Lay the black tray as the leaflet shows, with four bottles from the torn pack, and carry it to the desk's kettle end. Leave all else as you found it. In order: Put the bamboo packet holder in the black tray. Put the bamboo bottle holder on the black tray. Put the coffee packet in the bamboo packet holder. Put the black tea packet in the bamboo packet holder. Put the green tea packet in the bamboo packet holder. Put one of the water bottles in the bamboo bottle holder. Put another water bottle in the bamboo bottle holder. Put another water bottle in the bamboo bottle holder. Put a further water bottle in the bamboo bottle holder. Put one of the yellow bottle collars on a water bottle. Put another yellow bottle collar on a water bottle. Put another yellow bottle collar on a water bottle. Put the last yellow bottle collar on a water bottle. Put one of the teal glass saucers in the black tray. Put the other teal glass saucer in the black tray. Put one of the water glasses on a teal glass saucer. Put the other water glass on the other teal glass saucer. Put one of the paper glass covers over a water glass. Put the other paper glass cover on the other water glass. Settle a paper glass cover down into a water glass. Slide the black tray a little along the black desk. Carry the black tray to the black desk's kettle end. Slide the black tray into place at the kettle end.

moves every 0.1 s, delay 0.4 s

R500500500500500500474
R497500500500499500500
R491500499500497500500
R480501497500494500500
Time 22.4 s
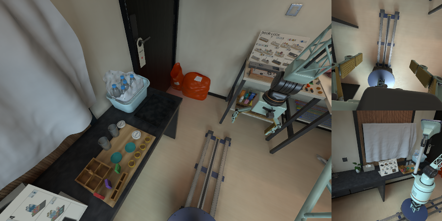C550 R629671366500600500589500455176e604480319

R468502496500491500500
R457502495500488500500
R451502494500485500500
R448502493500484500500
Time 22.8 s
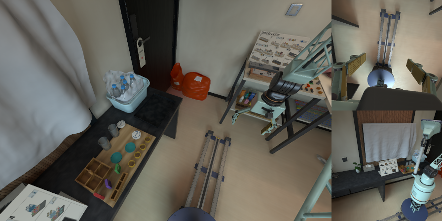C550 R625671365500600500591500459150e602480319

R447502493500484501500
R447501493499484502500
R447502493499484502500
R447503494499485502500
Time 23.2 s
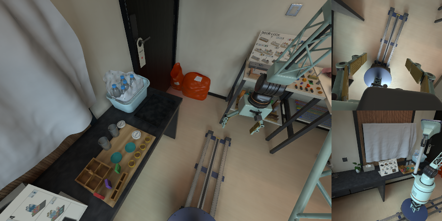C550 R605672363501600501598499478150e589477322

R447503493500485502500
R448502493500484502500
R448502493499484502500
R447502494499484502500
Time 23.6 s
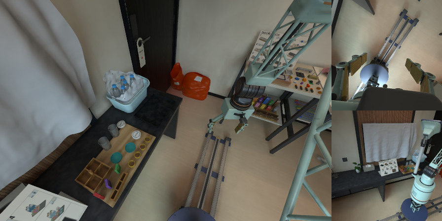C550 R583673360501600500600499501150e574476324

R447502493499485502500
R447502493500484502500
R447502494500484502500
R450502494499485502500
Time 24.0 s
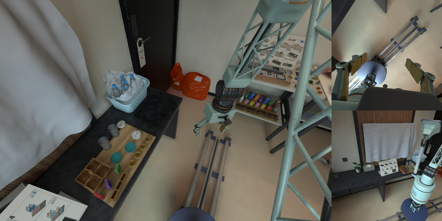C550 R561674357501600500597499524150e558475326

R454502494499487502500
R465502495499490502500
R477501497500493502500
R488500499
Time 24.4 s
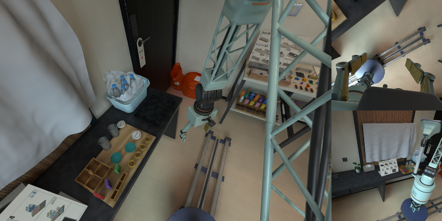C550 R539674354501600500589499546150e541475325

R495501499
R499501500499500501500
hold
hold
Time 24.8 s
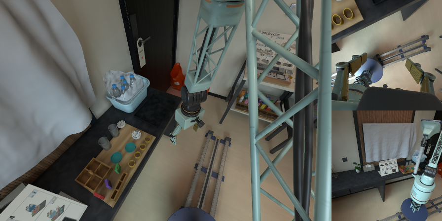C550 R528675352501600500583499555150e533476325

hold
B499500504
B497500513
B494500526
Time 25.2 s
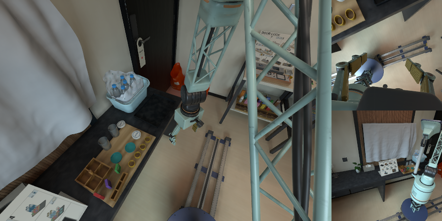C550 R528675352500600500583500555150e533476325

B490500539
B487500550
B485501560
B483502568
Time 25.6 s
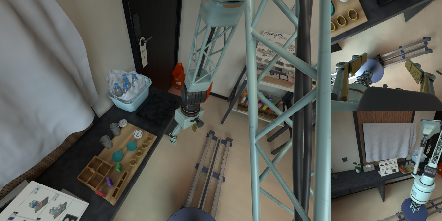C550 R528675352500600499583501555150e533476325

B481502574
B480503578
B481505579
B482506578
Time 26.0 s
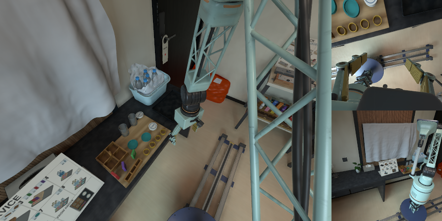C550 R528675352500600499583500555150e533476325

B483507574
B484507568
B486507560
B490506550
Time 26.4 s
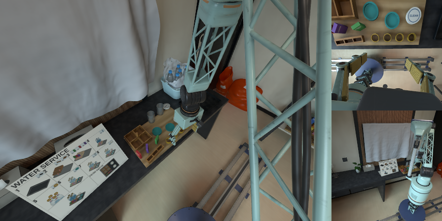C550 R528675352501600499583499555150e532476325

B493505539
B495503526
B497502513
hold
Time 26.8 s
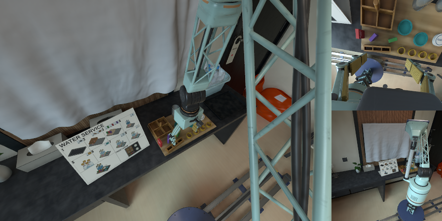C550 R528675352501600500583499555150e533476325

hold
hold
hold
R500505500
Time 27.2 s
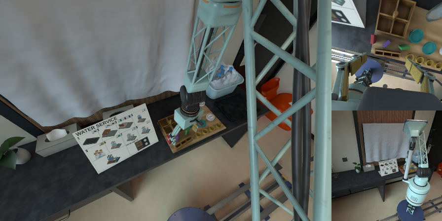C550 R528675352501600500583500555150e533476325

R501511500
R502522500
R503530499500501500500
R503533499
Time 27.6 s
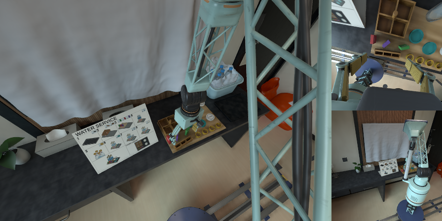C550 R528676352500600500583500555150e533477326

R502531500
R501522500
R500515500501500500500
R500506499
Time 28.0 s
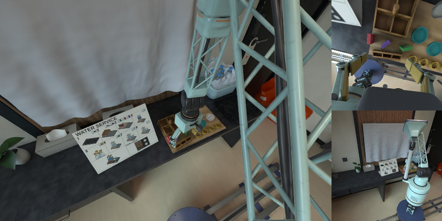C550 R529687352500600499584501554150e532486335

hold
hold
R500500500500500500483
hold
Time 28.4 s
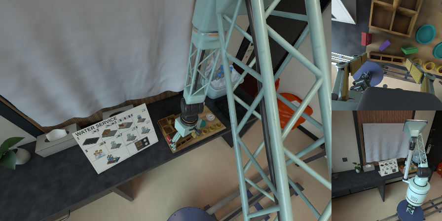C550 R529694352500600499584500554150e531492341

hold
hold
hold
hold
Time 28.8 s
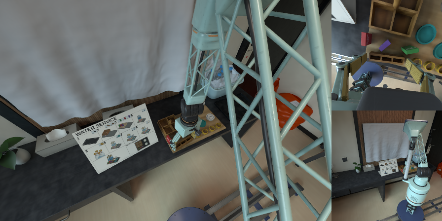C550 R529694352500600500584500554150e531492341

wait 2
R500493500
R502486501
R511477506
R523475513500501500500
